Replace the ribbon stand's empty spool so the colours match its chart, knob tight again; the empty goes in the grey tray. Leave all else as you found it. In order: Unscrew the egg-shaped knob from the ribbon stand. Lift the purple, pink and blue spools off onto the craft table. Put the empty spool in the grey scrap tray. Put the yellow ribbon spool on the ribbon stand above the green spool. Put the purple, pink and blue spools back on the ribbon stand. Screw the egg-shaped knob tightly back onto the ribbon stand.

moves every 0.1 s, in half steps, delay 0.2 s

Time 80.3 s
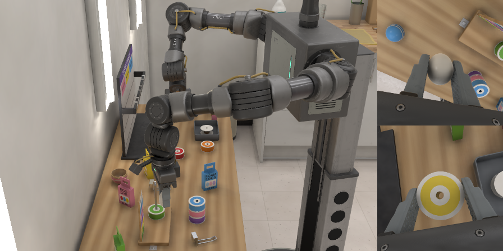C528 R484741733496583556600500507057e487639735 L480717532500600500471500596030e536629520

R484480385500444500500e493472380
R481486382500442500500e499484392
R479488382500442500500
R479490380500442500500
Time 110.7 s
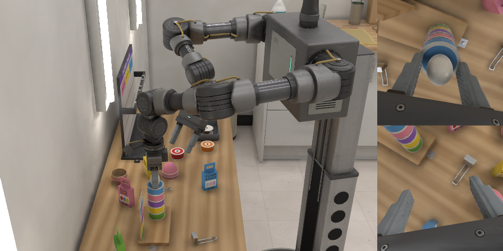C528 R488728625458583462433500574077e484644698 L469736583500600500480500598047e516646553

L500500502500500500472
L500500500
hold
hold
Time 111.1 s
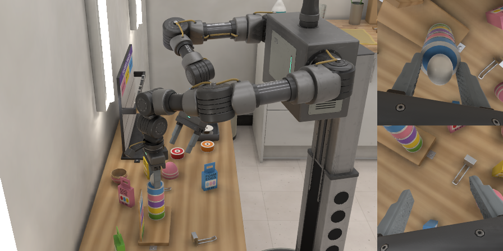C528 R488728625458583462433500574077e484644698 L469736583500600500466500594043e516647553

hold
hold
L500500500500546500500e502484502
L500500500500592500500
L500500500500618500500
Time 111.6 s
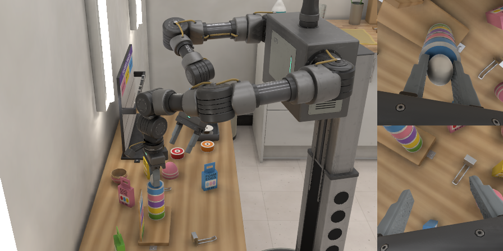C528 R488728625458583462433500574077e484644698 L469736583500600500466500594031e517647552

L500500500500618500500e497472505
L500500500500620500500
L500500500500620500500
L500500500500620500500e498470512
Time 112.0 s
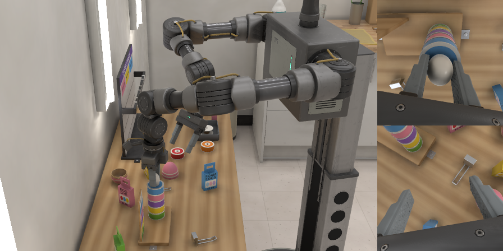C528 R488728625458583462433500574077e484644698 L469736583500600500534500594031e516642554

L500500500500618500500
L500500500500618500500e498480508
L500500500498618500500
L500500500498620500500e499494506
